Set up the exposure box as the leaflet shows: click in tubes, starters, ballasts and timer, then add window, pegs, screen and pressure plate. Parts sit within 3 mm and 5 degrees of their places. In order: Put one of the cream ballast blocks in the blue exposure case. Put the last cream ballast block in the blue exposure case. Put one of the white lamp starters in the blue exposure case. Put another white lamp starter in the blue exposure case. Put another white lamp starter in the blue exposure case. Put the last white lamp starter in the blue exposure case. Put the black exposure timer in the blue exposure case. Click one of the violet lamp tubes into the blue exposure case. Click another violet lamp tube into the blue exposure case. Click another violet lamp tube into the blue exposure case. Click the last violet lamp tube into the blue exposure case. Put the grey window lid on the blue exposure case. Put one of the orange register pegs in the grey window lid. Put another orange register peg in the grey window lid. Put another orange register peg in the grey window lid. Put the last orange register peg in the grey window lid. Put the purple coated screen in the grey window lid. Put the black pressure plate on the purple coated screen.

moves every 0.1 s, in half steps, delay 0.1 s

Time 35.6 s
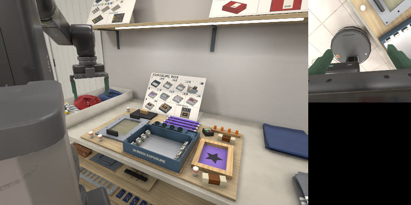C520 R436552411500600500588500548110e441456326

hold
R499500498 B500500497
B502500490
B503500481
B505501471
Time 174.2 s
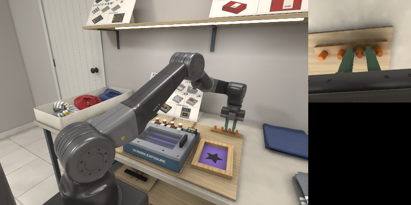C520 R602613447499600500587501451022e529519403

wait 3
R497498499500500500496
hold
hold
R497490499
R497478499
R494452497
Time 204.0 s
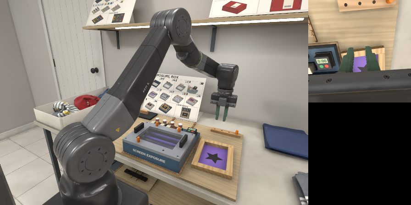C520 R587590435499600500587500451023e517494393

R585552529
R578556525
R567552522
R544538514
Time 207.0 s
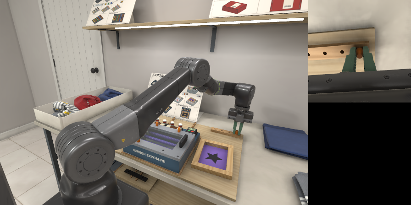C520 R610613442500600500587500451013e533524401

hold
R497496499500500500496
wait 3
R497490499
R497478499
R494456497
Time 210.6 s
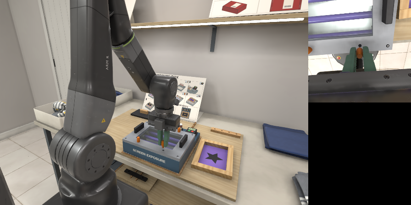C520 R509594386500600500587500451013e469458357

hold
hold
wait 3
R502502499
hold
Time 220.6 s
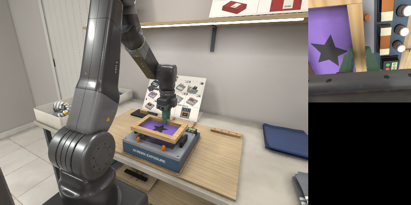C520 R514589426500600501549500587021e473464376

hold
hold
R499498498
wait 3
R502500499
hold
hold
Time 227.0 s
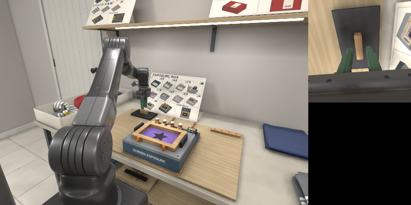C520 R483604510500600500551500586026e461506429

R500504496
R502514495
R502528495
R502538495
R501532497
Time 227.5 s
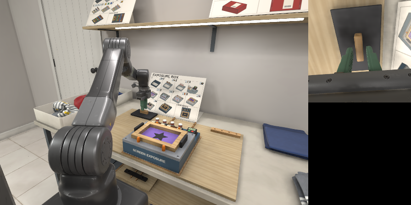C520 R483609509500600500551500586026e461508430

R501520497
hold
hold
hold
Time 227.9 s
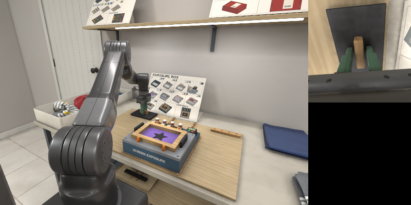C520 R483613509500600499551500586026e461509431

R500498500501498502483
hold
R501498497500500500500
hold
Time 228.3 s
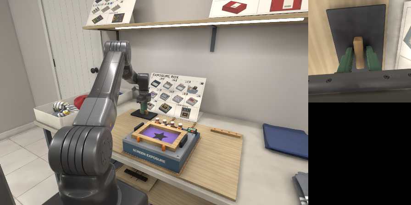C520 R483613510500600500550500587020e461510431

hold
hold
R501498497500500500493
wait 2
R501488497
R502476492
R506448478
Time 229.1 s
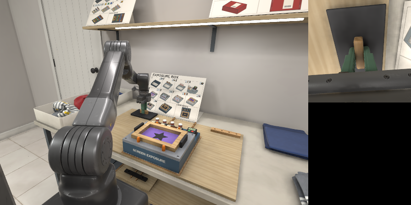C520 R483612509500600500550501586016e461508430

R510426460
R515414437
R519418423
R521424415
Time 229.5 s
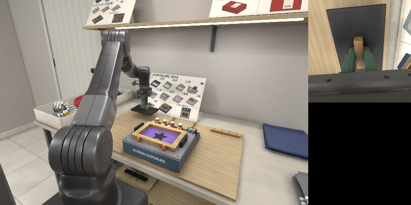C520 R485597499500600500550500586016e463492419

R523434409
R525450401
R526468394
R527484391
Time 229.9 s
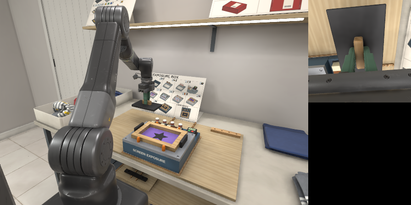C520 R490585480500600500550500586016e464477402

R526492390
R527496389500498500500
R527498389
R527498389
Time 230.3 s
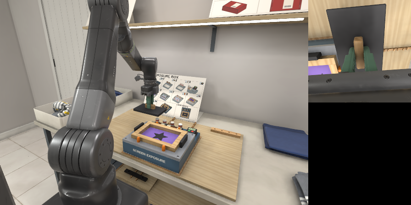C520 R496584456500600501550500587016e466468387

R527496391
R527496391
R526496390
R525498392
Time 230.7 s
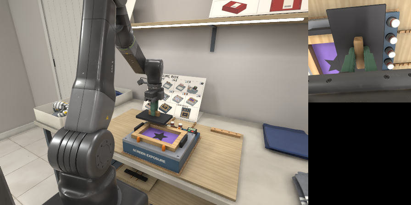C520 R501584433500600501550500587016e467462373

R524498400
R520506420
R513512445
R505516472
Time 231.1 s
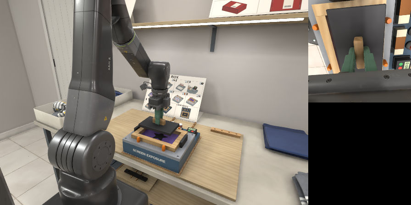C520 R506585414499600501550500587016e467459364

R501516490
R501510497
hold
hold
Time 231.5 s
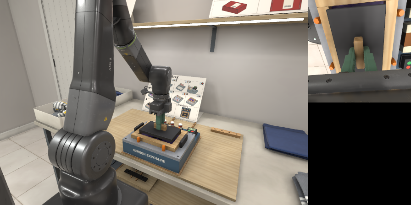C520 R507589411500600500549500587016e468460365

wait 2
R498498501
R497498502
hold
R500498500
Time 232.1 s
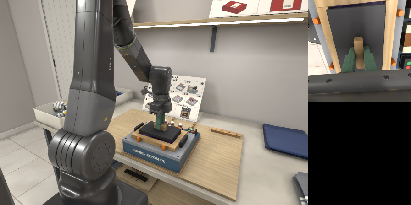C520 R506589412500600500550500587016e468460365

hold
hold
R498502501
R498508501499498498500
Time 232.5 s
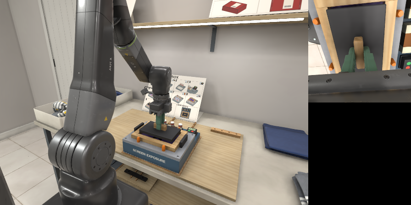C520 R507589412500600500550500587016e468460366

R500516500
R499518498500500500500
R499518498
R499514498
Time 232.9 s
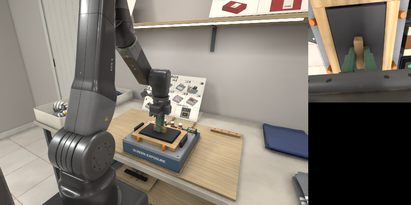C520 R507593412500600500549500587016e470461369

R499510498
R499506498
hold
hold
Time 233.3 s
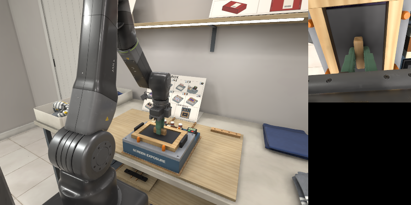C520 R506595412500600500549500587016e470462371

R499500498500500500510
R499500498500500500508
hold
hold
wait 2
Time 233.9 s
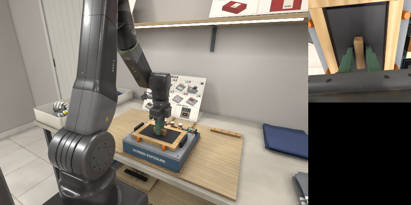C520 R506595412500600500549500587024e470462371

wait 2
R500488500
R500472500500500500540
R499446498500500500540
R499424498500500500540
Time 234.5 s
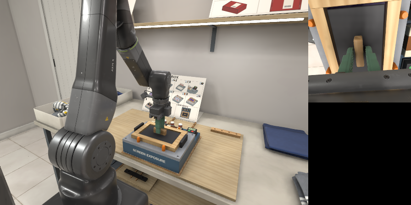C520 R506591412500600500549500587024e468460366

R499410498500500500540
R499408498500500500540
R500410500500500500540
R500416500500500500540
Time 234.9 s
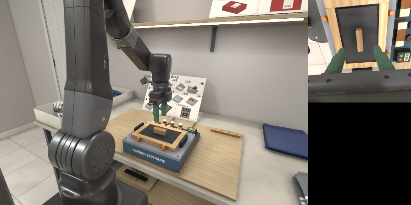C520 R506572412500600500549500587076e462456352

R500438500500500500524
R499464498
R500484500
R500494500
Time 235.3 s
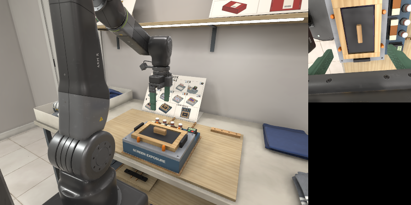C520 R506560412500600500549500587110e460456347

hold
hold
hold
hold
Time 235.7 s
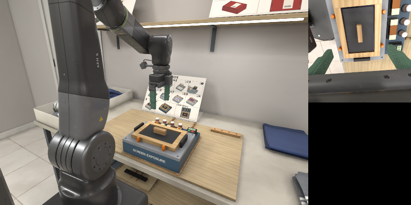C520 R506560412500600500549500587110e460455347

hold
hold
hold
hold
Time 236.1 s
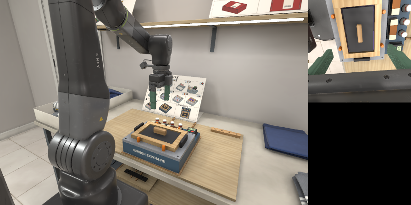C520 R506560412500600500549500587110e460455347

done
